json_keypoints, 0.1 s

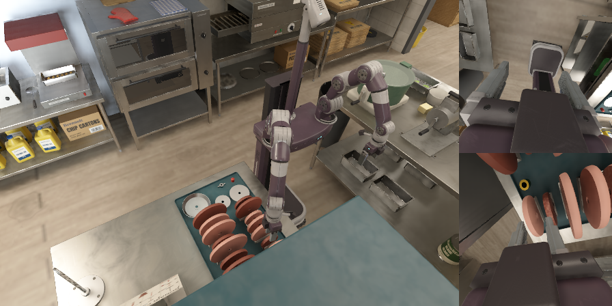R 461 -471 181, 15 -9 -98, -96 20 -17, 37. L 397 186 288, 0 0 -100, 0 -100 0, 94. Base. Camera 864 -919 1398, -58 33 -75, 49 87 0
{"right": {"points": [442.2, -461.0, 299.4, 488.0, -477.1, 186.0, 433.2, -465.6, 176.5]}, "left": {"points": [397.6, 186.5, 408.0, 397.4, 129.5, 288.0, 397.4, 243.5, 287.9]}, "base": [0.0, 0.0, 0.000]}

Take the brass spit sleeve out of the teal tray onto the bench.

{"right": {"points": [446.4, -493.8, 285.0, 492.3, -516.7, 172.9, 440.0, -497.4, 161.9]}, "left": {"points": [397.5, 186.5, 407.9, 397.3, 129.5, 287.9, 397.3, 243.5, 287.9]}, "base": [0.1, -0.1, 0.001]}
